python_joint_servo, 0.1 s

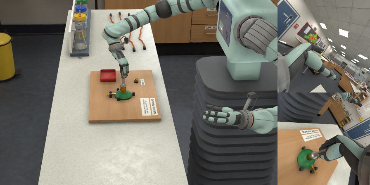R joints 53 43 -58 66 134 -91 -65, 469 -190 129, 1 0 -100, -39 92 0, 6, tips 14 31 104, 20 49 105, 5 50 105. L joints -50 23 32 129 18 18 98, 233 484 357, 92 -36 11, -32 -90 -30, 81, tips 13 10 103, 18 -89 104, 3 -89 105. Torso joints 389. Base. Camera 555 1698 1145, -7 -86 -51, -100 8 1
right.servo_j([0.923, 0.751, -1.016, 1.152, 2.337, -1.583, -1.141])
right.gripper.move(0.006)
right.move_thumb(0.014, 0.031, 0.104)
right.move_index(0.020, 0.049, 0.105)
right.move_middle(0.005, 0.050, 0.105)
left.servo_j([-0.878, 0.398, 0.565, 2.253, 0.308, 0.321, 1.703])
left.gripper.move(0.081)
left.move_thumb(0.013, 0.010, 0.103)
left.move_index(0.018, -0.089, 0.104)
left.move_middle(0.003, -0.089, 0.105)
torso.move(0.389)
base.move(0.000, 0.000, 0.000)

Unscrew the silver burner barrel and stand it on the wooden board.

right.servo_j([1.036, 0.593, -1.069, 0.900, 2.467, -1.978, -1.391])
right.gripper.move(0.000)
right.move_thumb(0.013, 0.043, 0.100)
right.move_index(0.019, 0.043, 0.103)
right.move_middle(0.004, 0.043, 0.102)
left.servo_j([-0.878, 0.398, 0.565, 2.252, 0.308, 0.322, 1.703])
